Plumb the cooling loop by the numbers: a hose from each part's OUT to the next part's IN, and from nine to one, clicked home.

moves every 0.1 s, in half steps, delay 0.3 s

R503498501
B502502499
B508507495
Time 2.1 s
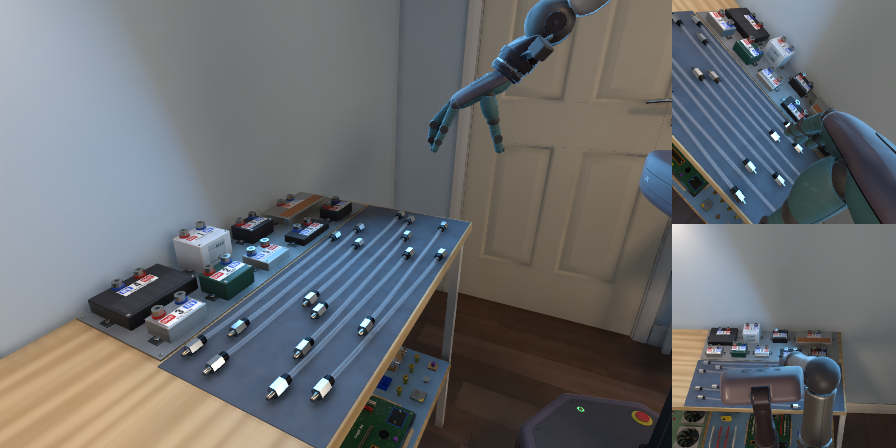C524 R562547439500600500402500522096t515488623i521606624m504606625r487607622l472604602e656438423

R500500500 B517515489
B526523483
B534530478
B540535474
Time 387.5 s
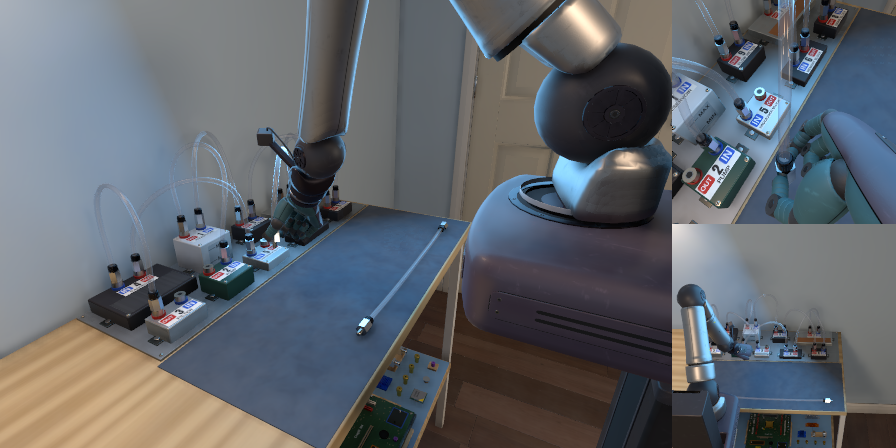C524 R468585422440579492525528593005t519533607i518561609m506545562r490543556l478542550e508455372

R499500586528464512500
R500506599525468509500
R500512610522474506500e519550581
R497528616515484505500e515560577
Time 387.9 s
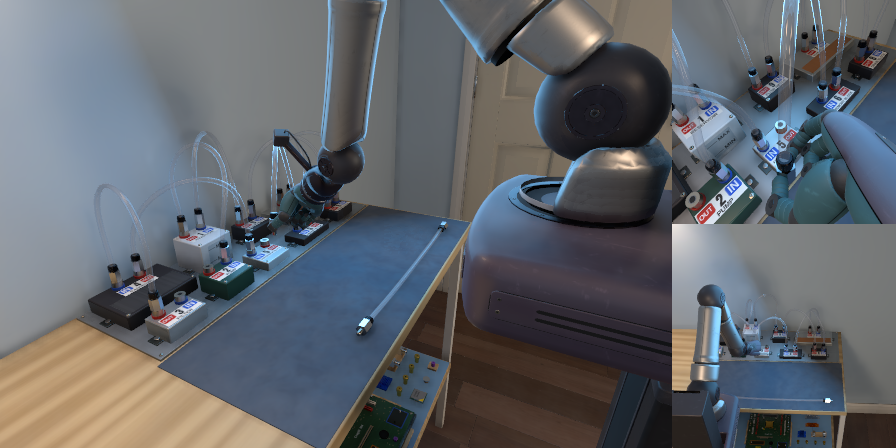C524 R467585434434575492502513599005t519533607i518561609m506545562r490543556l478542550e513459389

R493542612e508566570
R488552583e498568557
R486552552e489560538
R488538522
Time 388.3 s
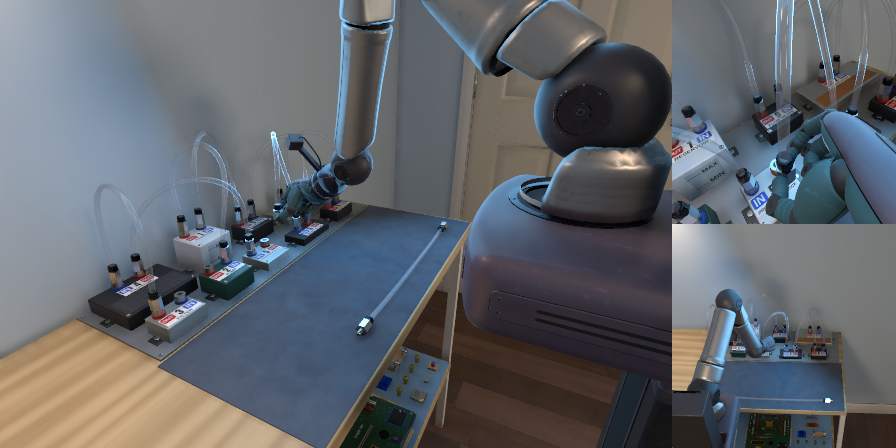C524 R466588453433573491487501599005t519533607i518561609m506545562r490543556l478542550e516467404

hold
hold
hold
hold
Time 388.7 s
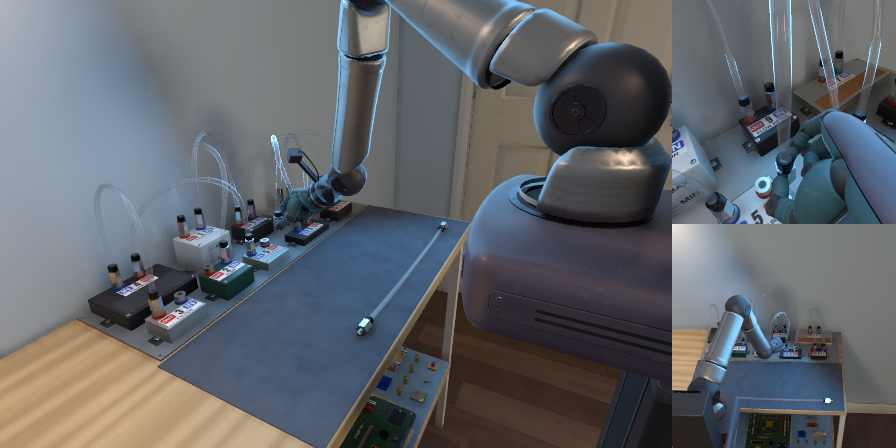C524 R464596462432573491487500599005t518533607i518561609m506545562r490543556l478542550e516477412

hold
hold
R500496497
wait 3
R487502495502500496500
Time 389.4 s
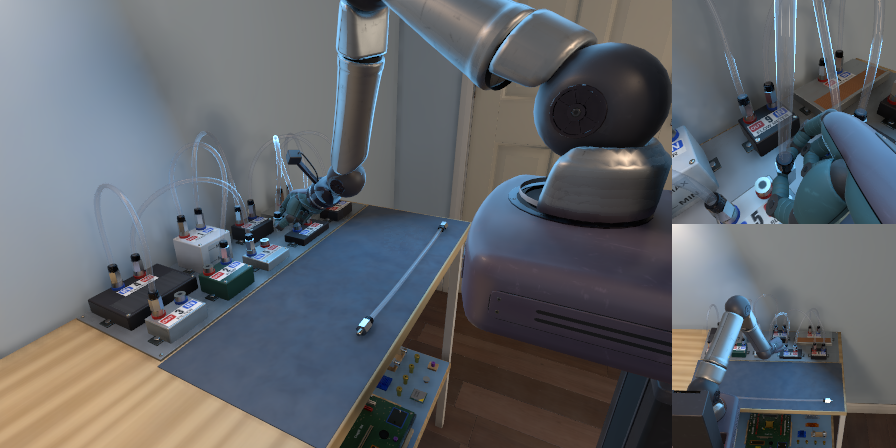C524 R463596462432573491487500599005t518533607i518561609m506545562r490543556l478542550e515478412

R473506492504500493500
R462510489507500490500t500525481
R463512490507500490500
R473512492506500492500
R483510494
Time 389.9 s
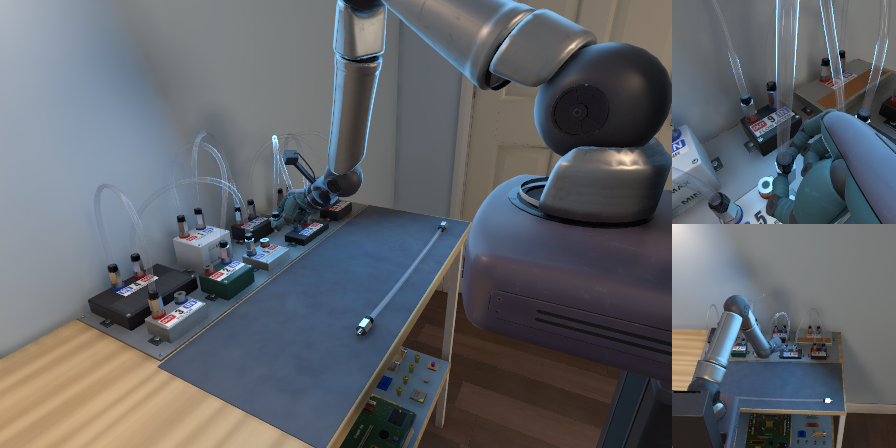C524 R461596461434574492487499599005t518533607i518561609m506545562r490543556l478542550e513478410

Rt503524483i506473479
R499502499
hold
hold
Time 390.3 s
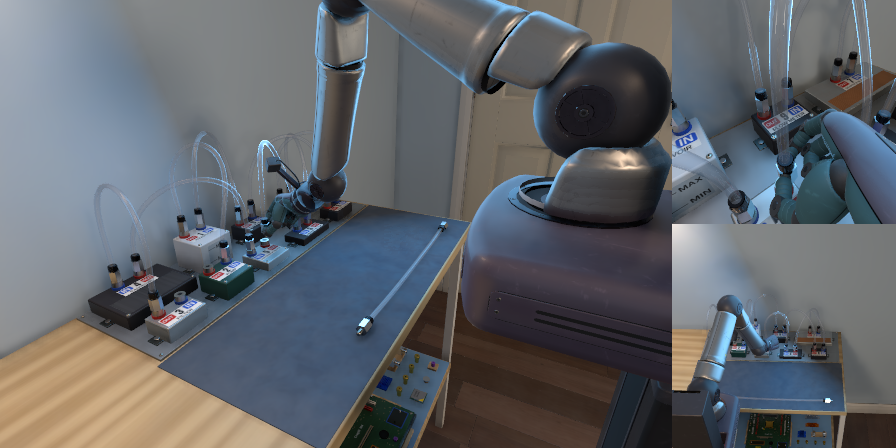C524 R456599460437578495487496599005t515533607i518561609m506545562r490543556l478542550e507480405

hold
R501500499
R500504497
R499510499
R499514499
hold
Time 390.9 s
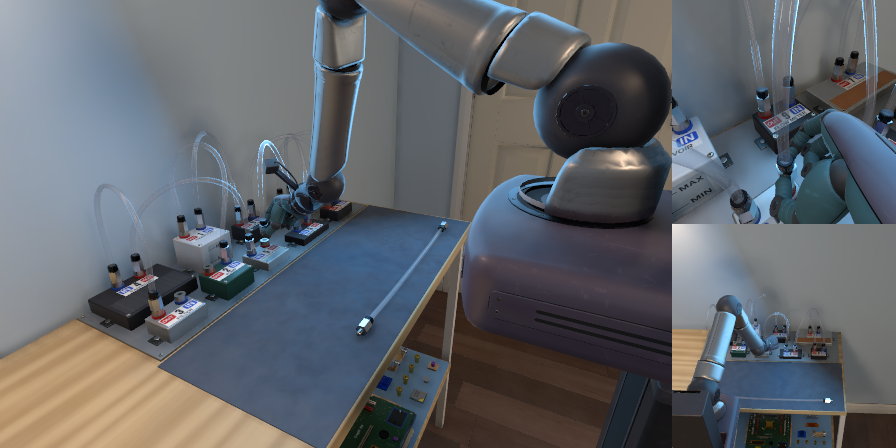C524 R456599460437578495487496599005t515533607i518561609m506545562r490543556l478542550e507480405

hold
R503502500
hold
hold
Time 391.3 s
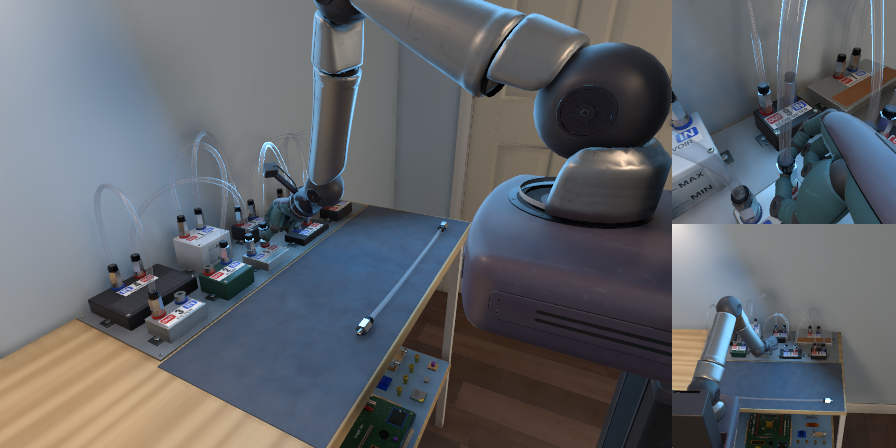C524 R455601459437578495487496599005t515533607i518561609m506545562r490543556l478542550e506482405

hold
Rt505524483
hold
R503508500
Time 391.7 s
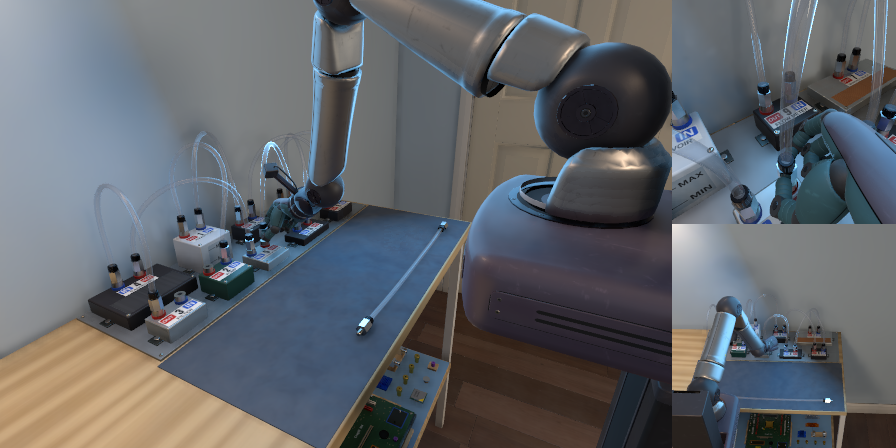C524 R455601459437578495487496599005t515533607i518561609m506545562r490543556l478542550e506482405

R501512499
R501518499
R501518499
hold
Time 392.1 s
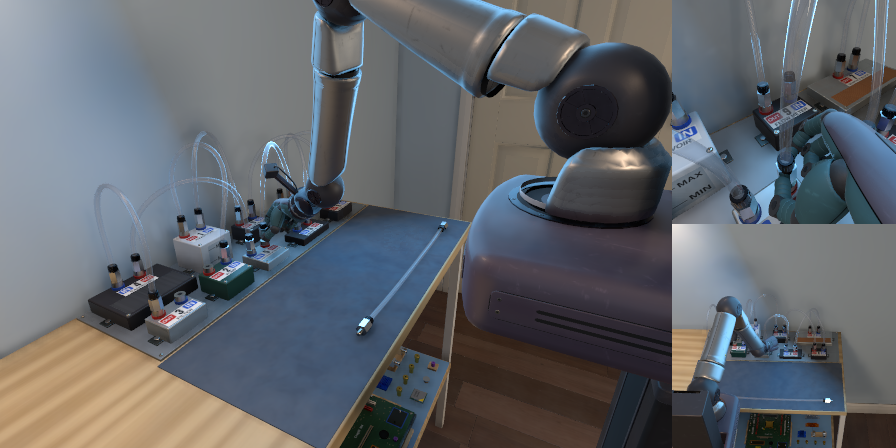C524 R455602460437578495487496599005t516533607i518561609m506545562r490543556l478542550e506483405

hold
R500506497t502523486i505475483
R500502497t500511494i502487494
R500500497t500499500i500500501
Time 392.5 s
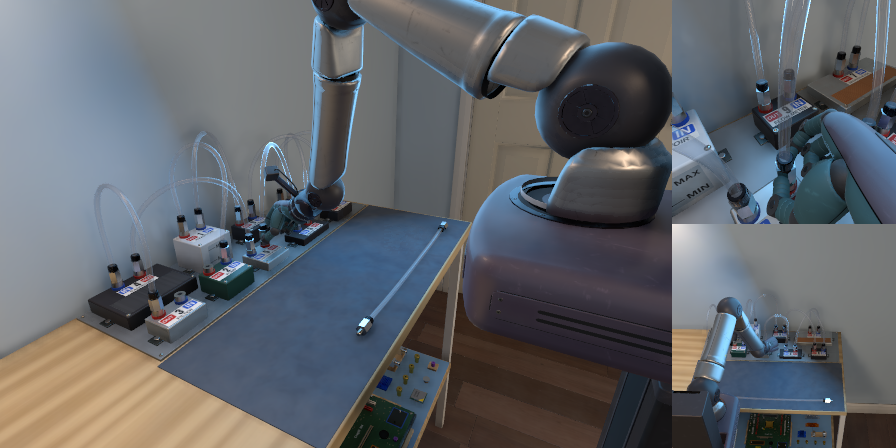C524 R455603460437578495487496599005t518533607i518561609m506545562r490543556l478542550e506484406

R500498497t500497500i500503500
R501484499497500497500t500495500i500505500
R500466500496502496500t499493501i499507499m500499504r500499502l500499501
R501452501495502491500t499495500i499505499m500499506r500498506l501498505
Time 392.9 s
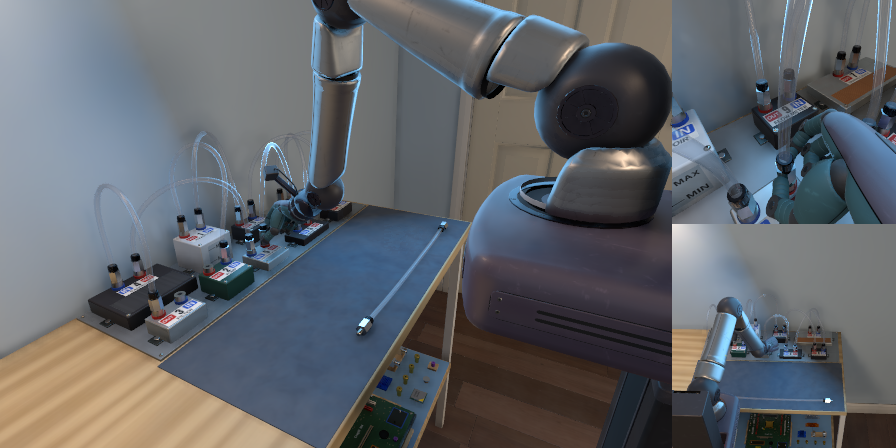C524 R455603460438578495487496599006t518532607i518561609m506545562r490543556l478542550e506484406

R500450500495502491500t499499499i499502499r500498504l500499504
R500464500m500500506r500497504l500500505
Ri500499500m500500506r500498504l500499504
Rl501499504
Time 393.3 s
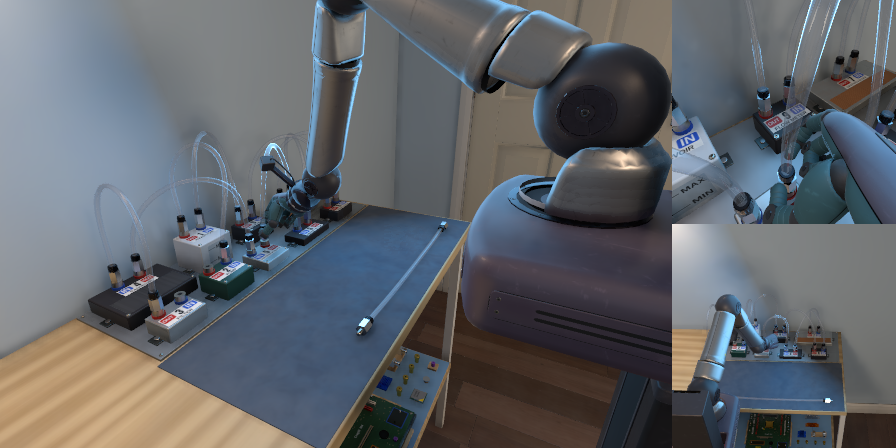C524 R455598460440580494488499599016t517525607i518568608m506544567r490542559l478540553e507479404

Rm500500503
Rr500500502
Rt500505500i500495500r500501502l500500501
R506496497
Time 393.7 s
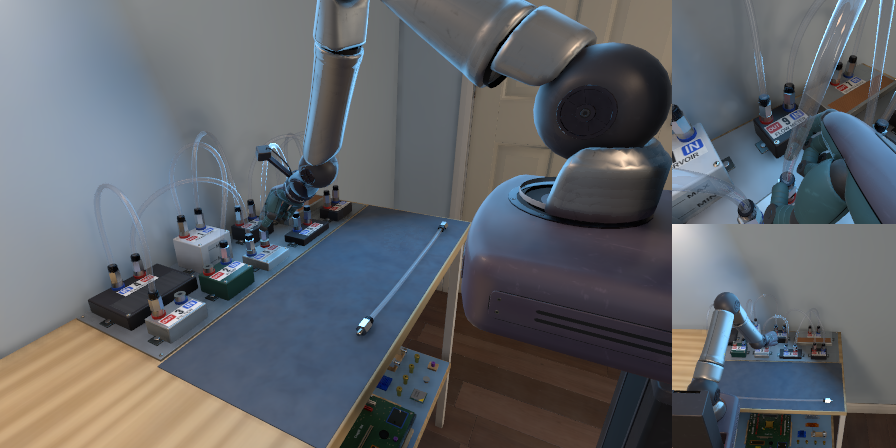C524 R455594460442581493488500599014t517526606i517567608m506544574r490539564l479539559e509475403

R509494497500498500500i501495500
R509494497i501495500
Rt501501500i501495500
Rt500502500i500495500
Rt500503500i500495500
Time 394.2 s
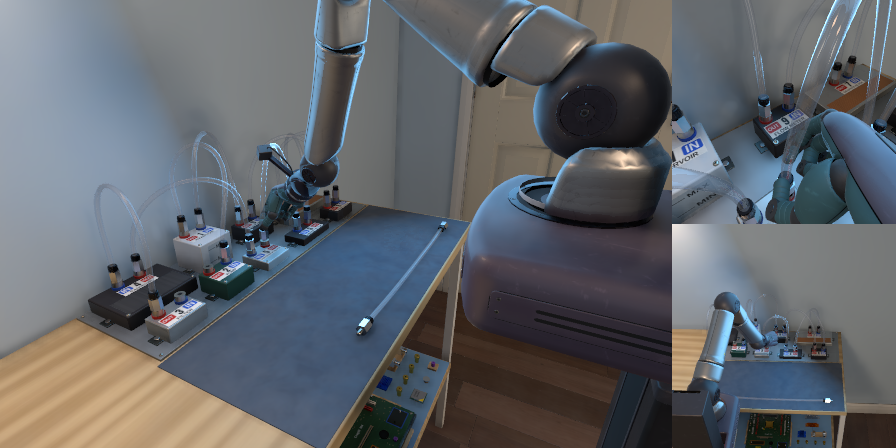C524 R456594460442581493488500599007t517531606i518562608m506544574r490540566l478539560e509474403

R499500501t500504500i500495500
R497504503t500504500i501494499
R497510503t500499500i500498499
R499516499t501510494i502489493m500500499r500500499l501500499
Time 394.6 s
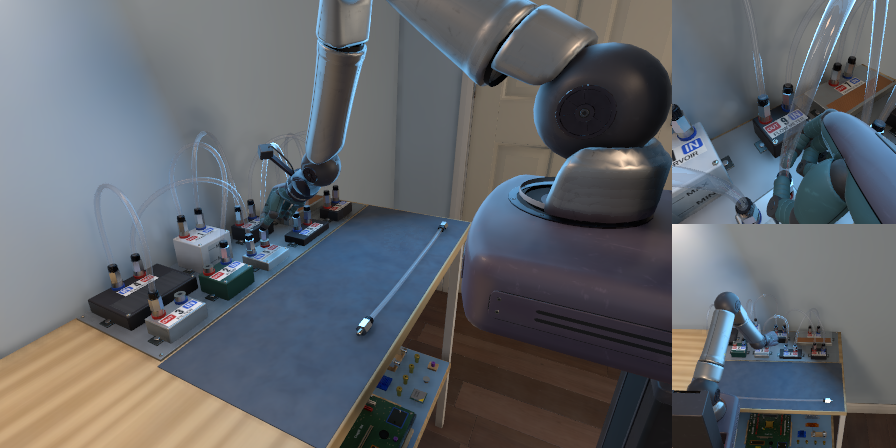C524 R456594460442581492488500599002t517533606i518557609m506544574r490540566l478539560e510474403

R500520497t502520488i504481486m500500497r500500497l501500497
R502524496t503527483i506476481
R502526496t503525485m500500497r500500497l501500497e483522497
R503530494i505477484m500500497r500500497l501500497e483522497
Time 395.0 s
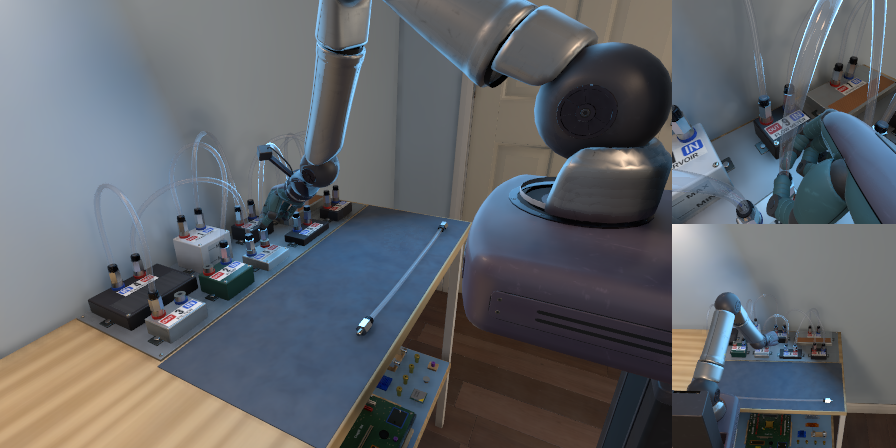C524 R455594460441581493488500599000t518534605i519555607m506544573r490540565l479539559e509475404

R503532494m500500497
R504536496m500500497r500500497l500500498
R506536495m500500497r500500497l500500498
Rt503523487m500500497l500500498
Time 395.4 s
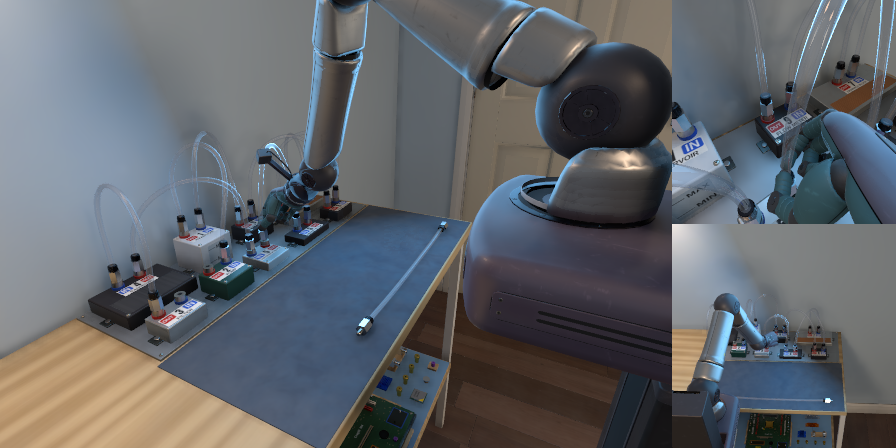C524 R454596460441580493487499599000t519536603i519555606m506544569r490540561l479539555e508477403

Rm500500497r500501498l500501498
Rm500500497
Rm500501498
Rr499501499l500501499
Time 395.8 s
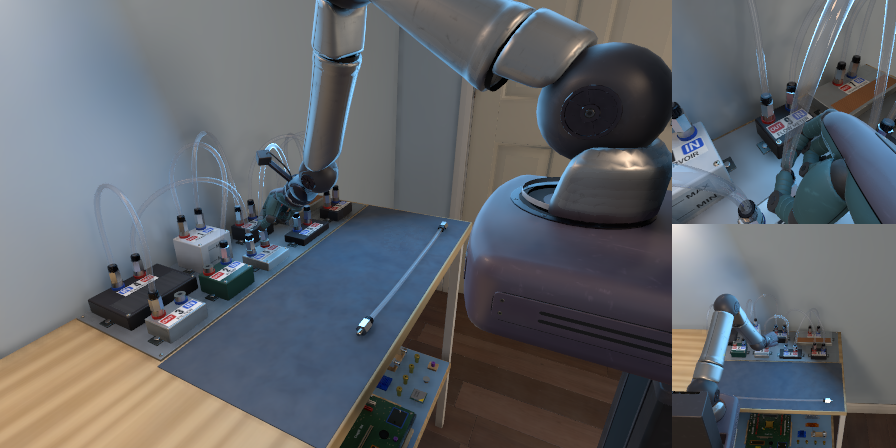C524 R454596460441580494487499599000t519536603i519555605m507544565r490540558l479540552e507478403

R510532493m500501499
R513532493r500501499l500501499
Rr500502499
R509526495499500499500
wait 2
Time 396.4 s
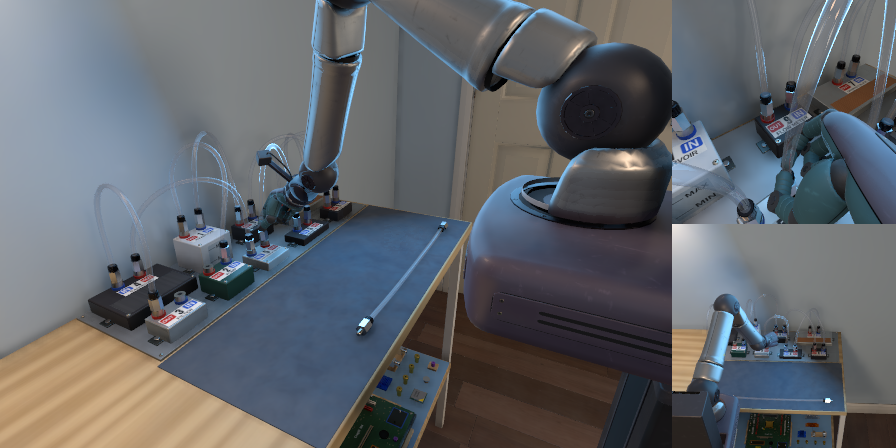C524 R455597460441581493488499599000t519536603i519555605m507545563r490541557l478541551e507478403

hold
R506520495
R503512494
R503506494
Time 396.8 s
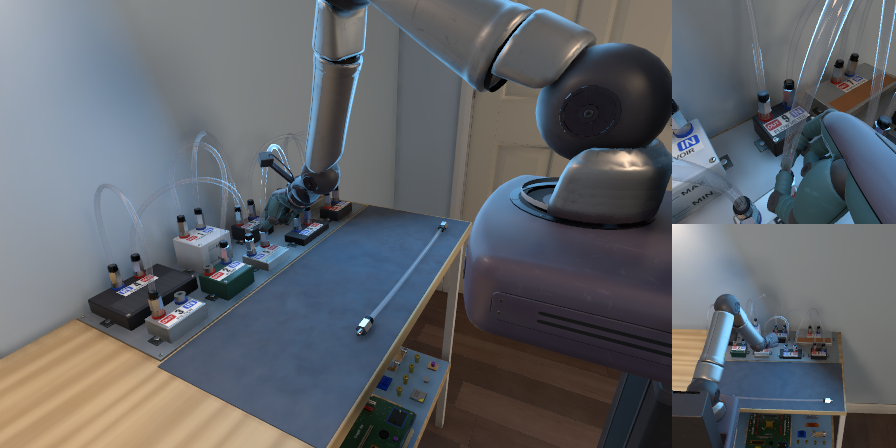C524 R455597460441580494488499599000t519536603i519555605m507545563r490543556l478541551e507478404

R503502494
R502496496
R502494496i505476483
R502494496t503524485
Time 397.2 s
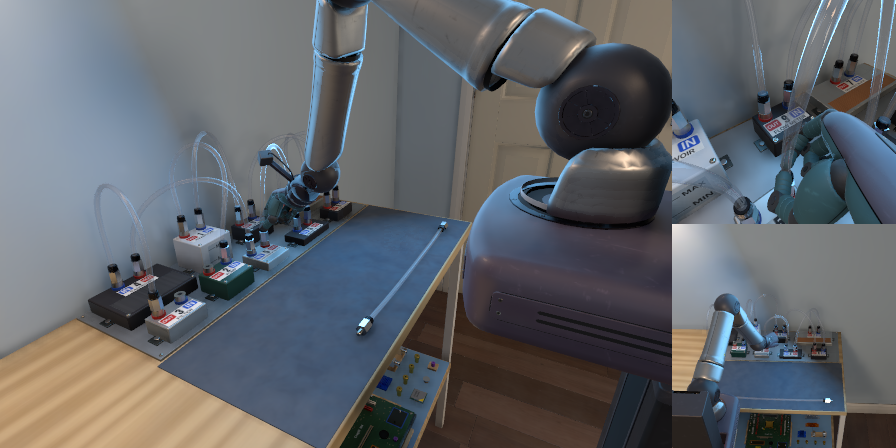C524 R455596460441581493488499599000t519536604i519555606m507545563r490543556l478541551e508477403

hold
Rt503524484i506475481
R500498497
hold
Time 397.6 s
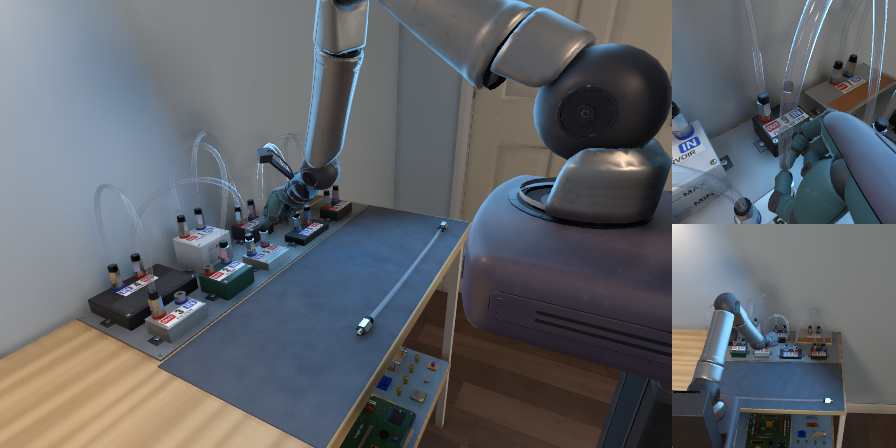C524 R456595460442581493488500599000t518536605i519555608m507545563r490543556l478541551e508476403

Ri506475481
Rt502517490i504483488m500499503r500499502l500499501
Rt500503498i500499497m500498507r500499504l501498505
Rt499491502i498511500m500499507r500497507l501497506
Rt499488503i498513500m500500508r500498507l501499507
Rt500487503i499512500r500499505l500500504
Rt500495500i500505500m500500504r500500502l500500503
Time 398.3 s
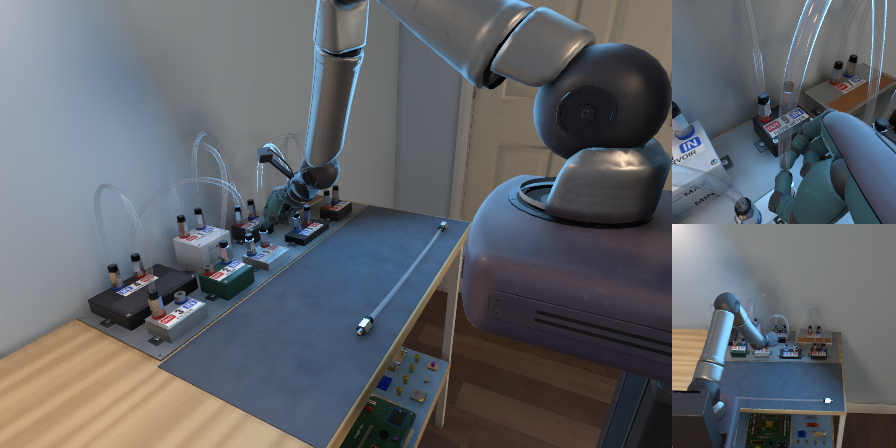C524 R456595460442581493488500599000t518536605i519556608m507544566r490542558l478540552e508476403

Rt500500499r500500502l500500501
R506498500i500499500
R520490501t500501499
R537480498
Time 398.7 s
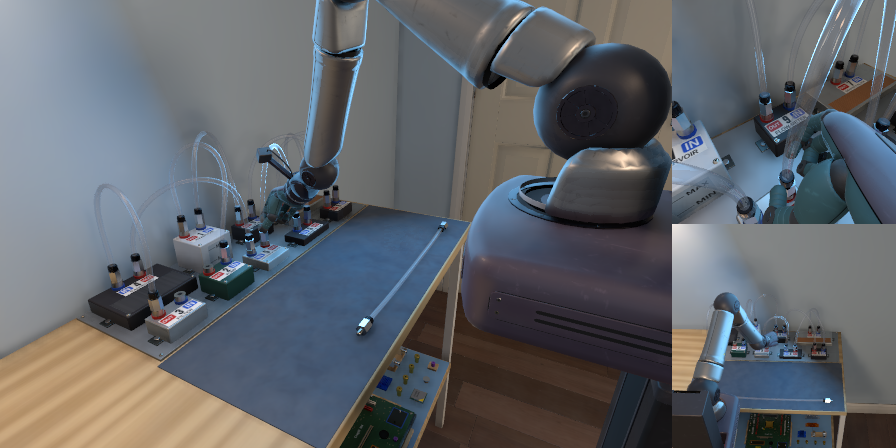C524 R455595460442581493487500599018t517524607i517570607m507544574r490540565l479539559e508476403

R560468476497504497500
R572460448496508493500
R577458424489516486500
R568460414484524480500
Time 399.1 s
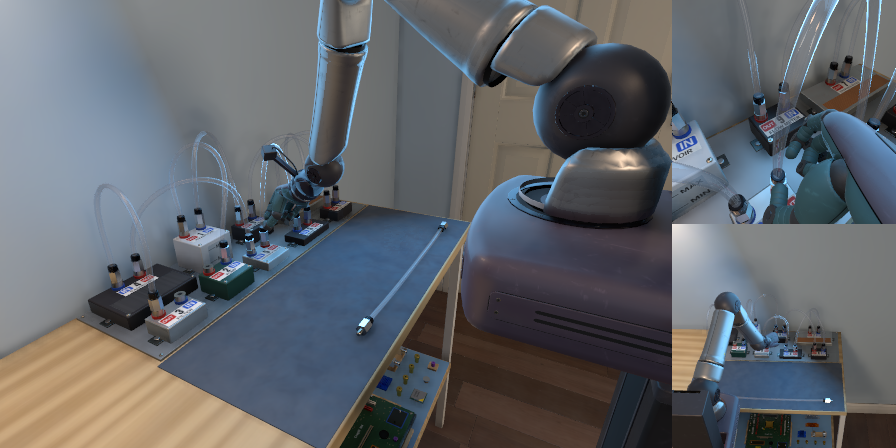C524 R459593460442581493488500599016t517525606i517569607m507544574r490540566l479539559e510474403

R556468417479532478500
R547474422478536477500
R540480429475538477500
R536484436474538478500
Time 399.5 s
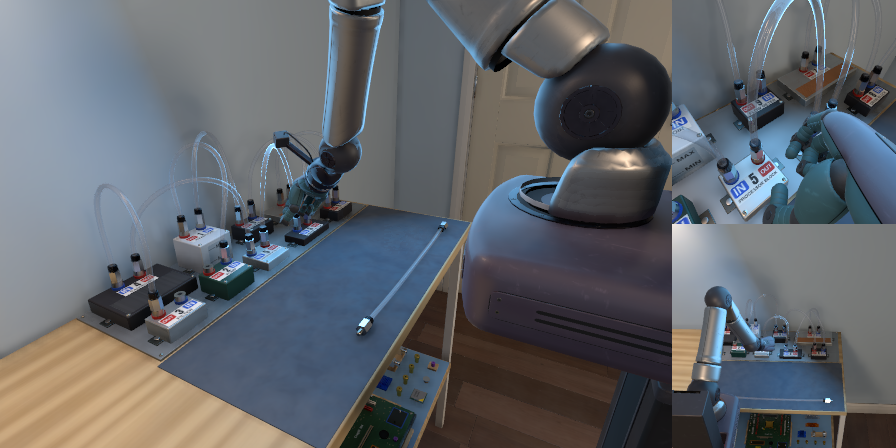C524 R471587448448585493498507600016t517525606i517569607m507544574r490540566l479539559e513463395

R533488442474538481500
R531492446474536481500
R530494450472536482500
R528496454472536482500
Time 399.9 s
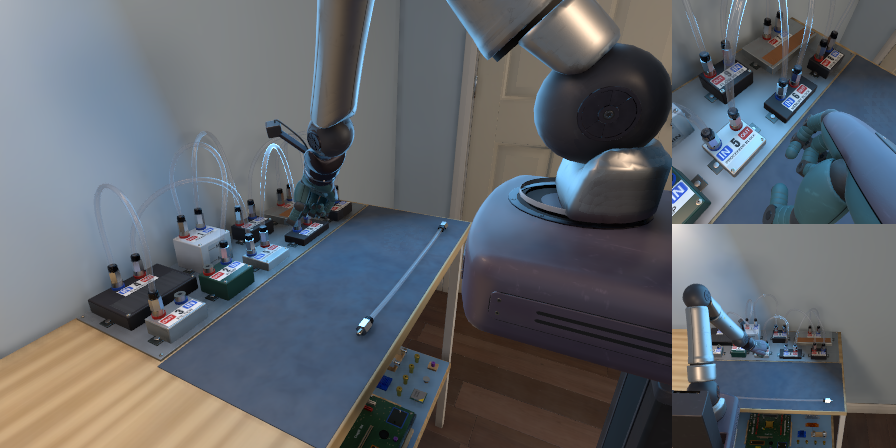C524 R479584436458590491522519596016t517525606i517569607m507544574r490540566l479539559e510455376

R527498455472538485500e491502462
R527500458472538485500
R528500460471536484500
R528502463471536484500
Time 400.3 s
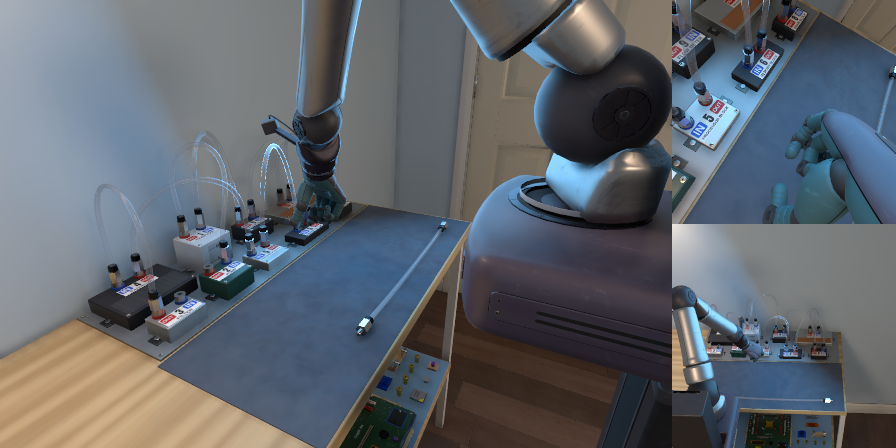C524 R484583427465592485544530584016t517525606i517569607m507544574r490540566l479539559e507454363

R525502463469536485500
R524504464471536486500
R522502465469536488500
R525504465469534488500
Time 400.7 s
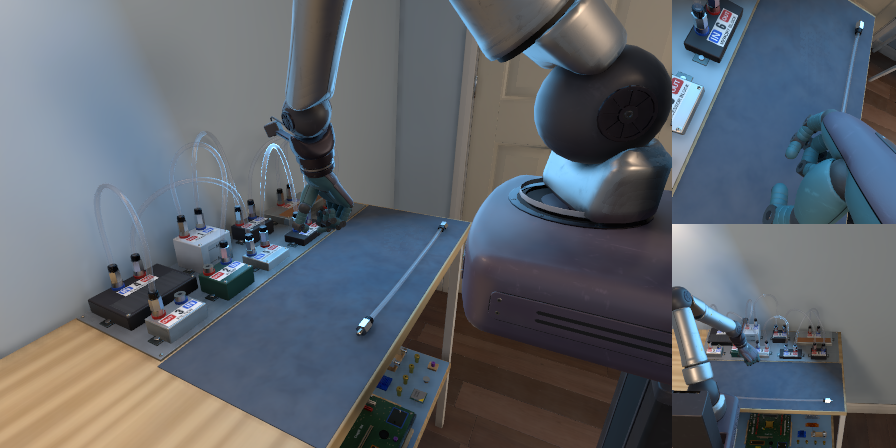C524 R488583420469592477564538567016t517525606i517569607m507544574r490540566l479539559e506455360

R524504467469534488500
R524506467468534486500
R522506468468536486500
R522506468468536486500
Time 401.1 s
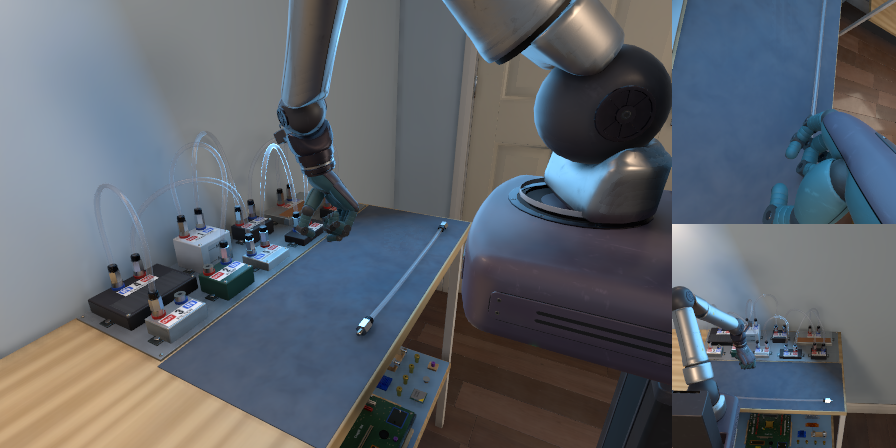C524 R492584413470590467579543544016t517525606i517569607m507544574r490540566l479539559e505456362

R525506468468534486500
R525508468468534486500
R524508467469534488500
R522508468468534489500
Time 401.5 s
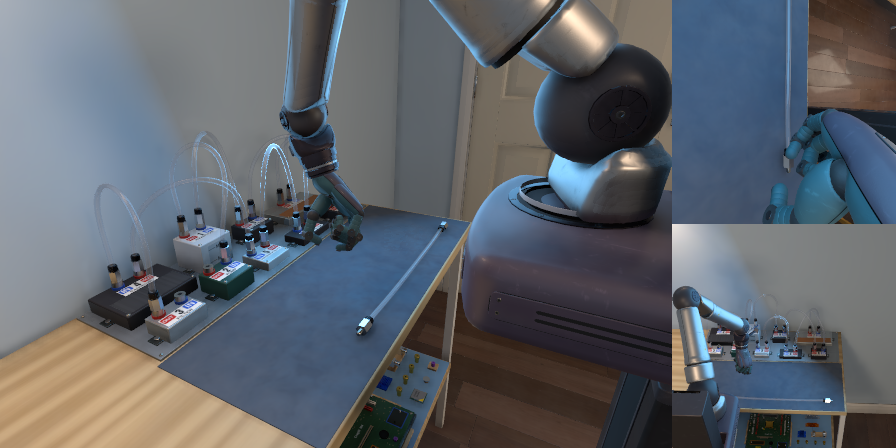C524 R495585407469585458589541518016t517525606i517569607m507544574r490540566l479539559e504459368

R522508468468534489500
R524508467466534488500
R524510467466532488500
R525510465466532488500
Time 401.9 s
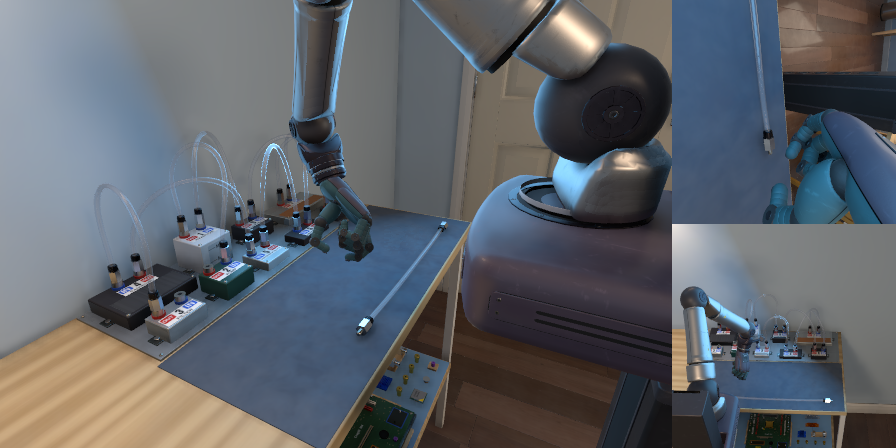C524 R499586401466579449593535492016t517525606i517569607m507544574r490540566l479539559e502462374

R525512465466532488500
R525514463466532488500
R530522456473526489500
R531528449480518494500
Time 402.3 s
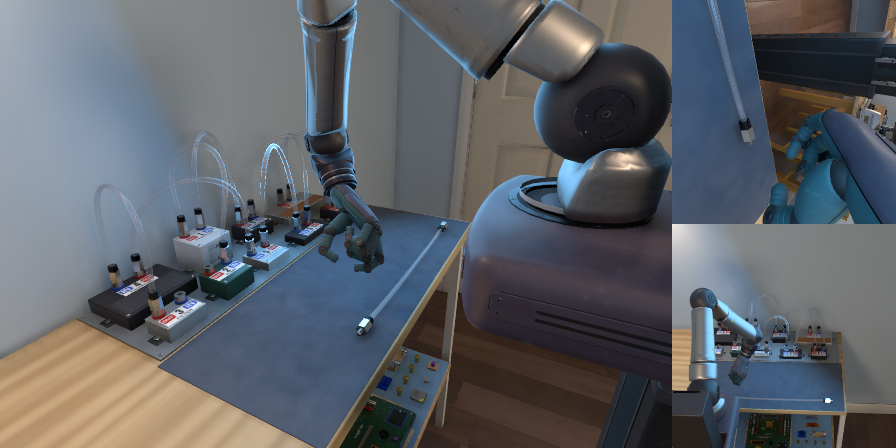C524 R503587395461571442592524468016t517525606i517569607m507544574r490540566l479539559e501467383

R525524460489510497500
R515512478
hold
hold
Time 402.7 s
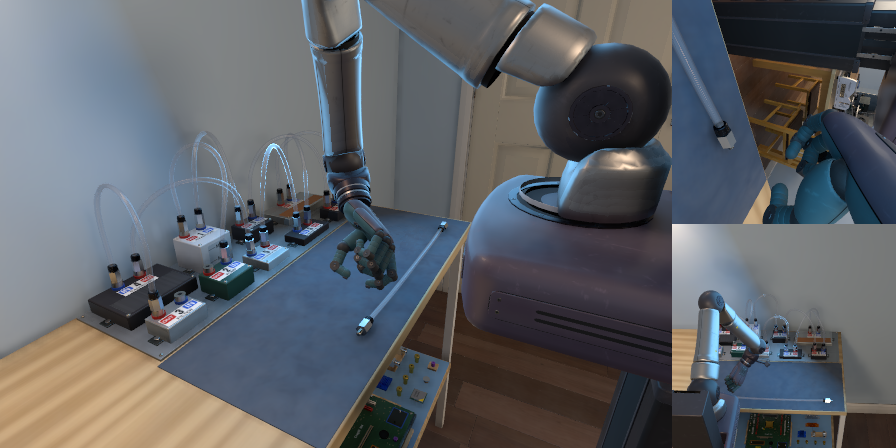C524 R507591387456564438587513452016t517525606i517569607m507544574r490540566l479539559e501473390

hold
hold
hold
R501500501
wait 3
R506538500504496496500
R507574502509492495500
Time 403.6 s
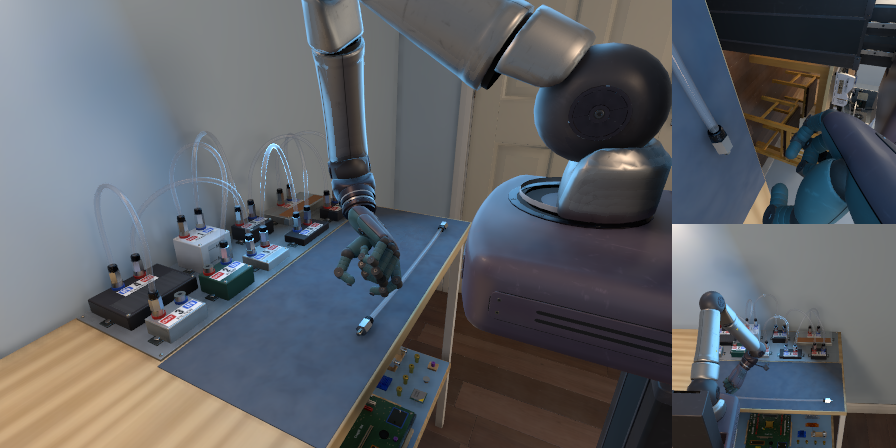C524 R508592386455564437586512451016t517525606i517569607m507544574r490540566l479539559e501475391

R508594500509492495500
R504586502506494497500
R506568500
R503552500503498500500
R503530500
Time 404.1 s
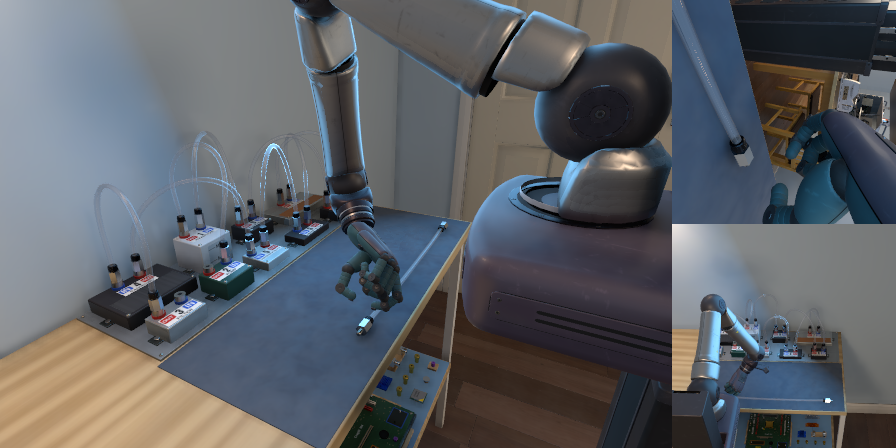C524 R509602386459567438588512454016t517525606i517569607m507544574r490540566l479539559e497482392

R503514500
hold
hold
hold
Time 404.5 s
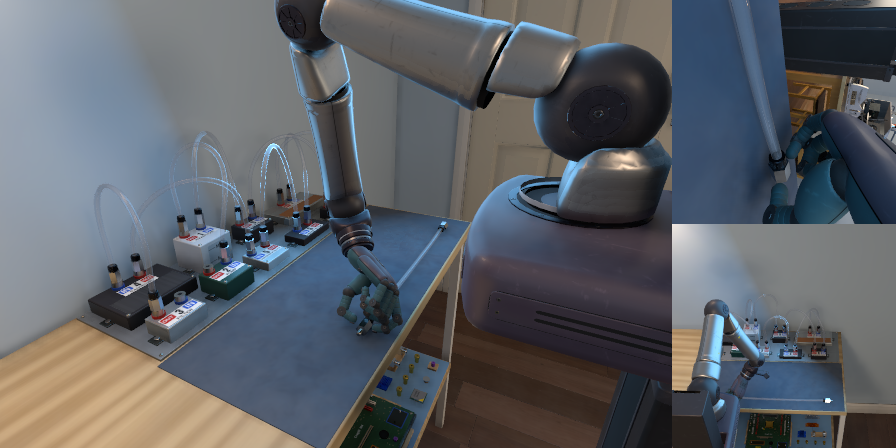C524 R509612386460568438589512456016t517525606i517569607m507544574r490540566l479539559e495490395

R500502500499502501500t500504500i500495500
R500504500496502501500
R500504500494502503500i500495500
Rt500502500i500495500
Rt500502500
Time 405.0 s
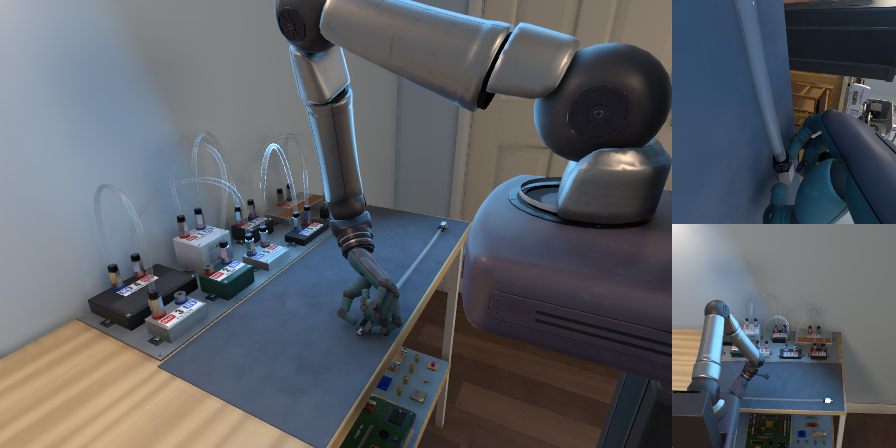C524 R509613386459568438589512455013t517527606i517567608m507544574r490540566l479539559e495491395

Rt500502500i500495500
Rt501503498i501496498r500500499
Rt502513493i503487492m500500497r500500497l500501498
Rt503522487i505479485l501500497
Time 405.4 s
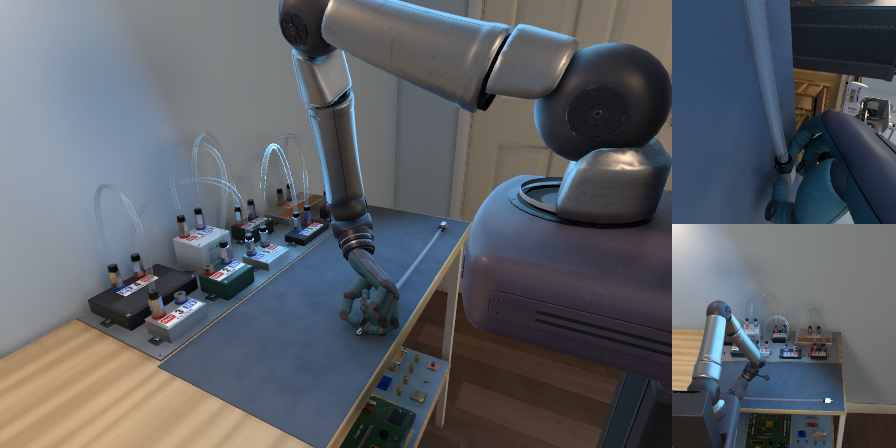C524 R509613386459566437588512454008t517530606i518563608m507544574r490540566l479539559e495492396

R503498500t502519490i504482489m500500497r500500497l501501497
R501490501m500500497r500500497l501501498
R503478500t501515492i503486493m500500497r500500497l501500498
R503462500t500511494i502490495m500500497r500500497l500500498e502472484
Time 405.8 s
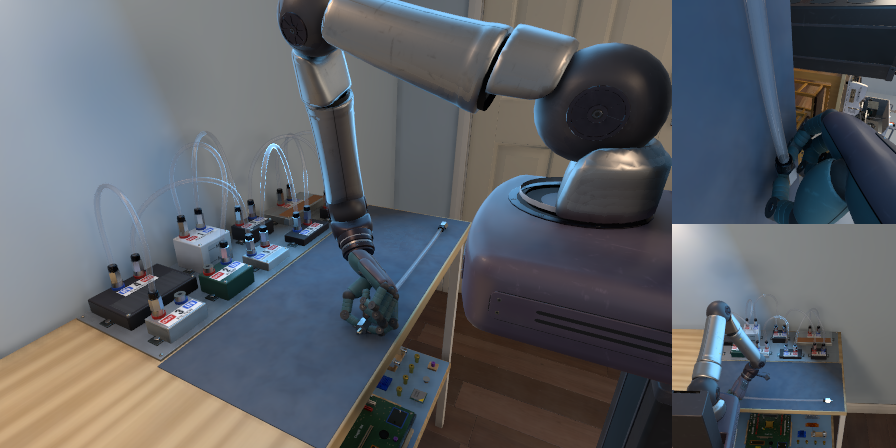C524 R509613386459566437588512454006t518531606i518560607m507544572r490540564l479539557e495492396

R503454500t499509494i501491495m500500497r500500497l500500498
R501464499m500500497l500500498
R501480499t500509495m500500497r500501497l500501498
R501494499500500500500
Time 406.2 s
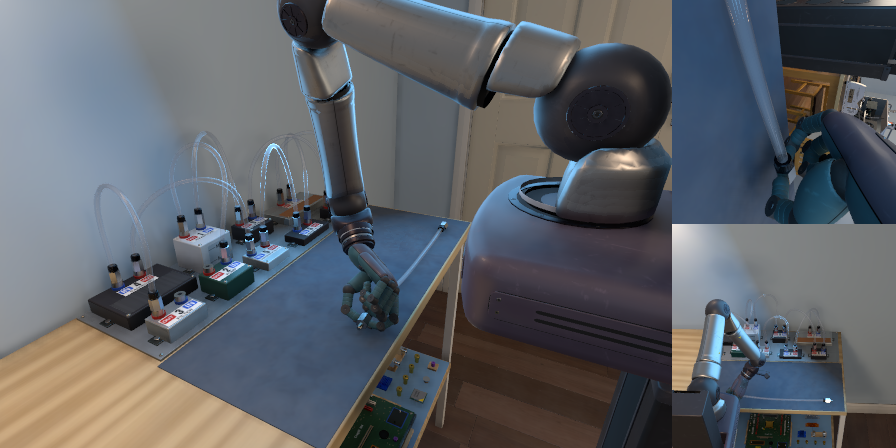C524 R509609386458566437588512454005t518532606i520561607m507544568r490540560l479540555e496489395

Rm500501497l500501498
hold
R500494494r499501499l500501499
R492476471
R482456446501498501500
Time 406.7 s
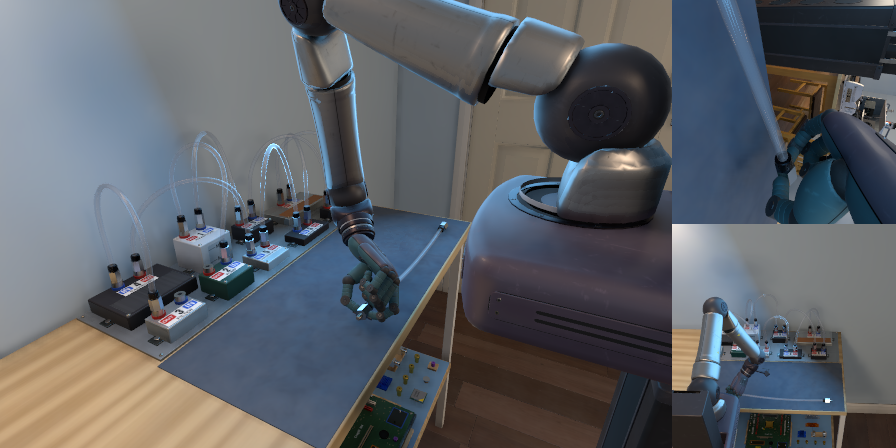C524 R509606386458566437588512454006t518532606i518561607m507544564r490541557l478541552e496486393

R469450411505490506500i502490495r500502499
R459454390512480510500
R454464376517474515500
R451472373519472518500t500512493i502487493
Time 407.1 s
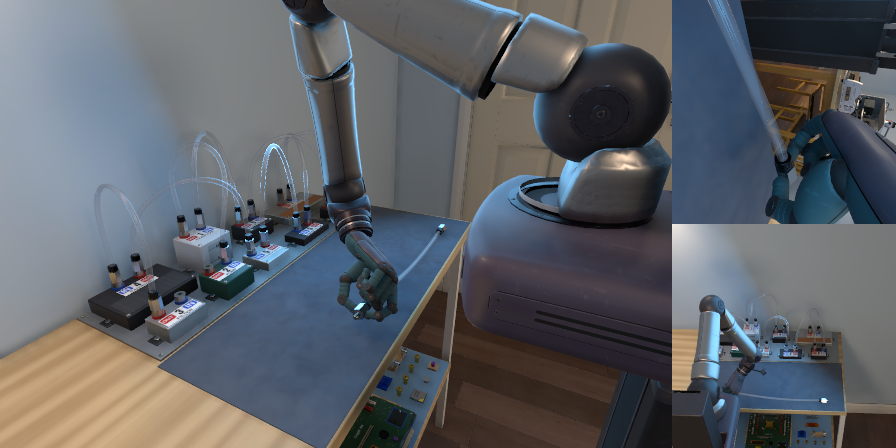C524 R507601381459566437588513455006t518532606i518561607m507545563r490542556l478542551e496482390

R451476373521472519500t500511493i502488493
R447478374524472519500t500509495i502490495
R444480374525474521500e530446378
R443482375526476519500
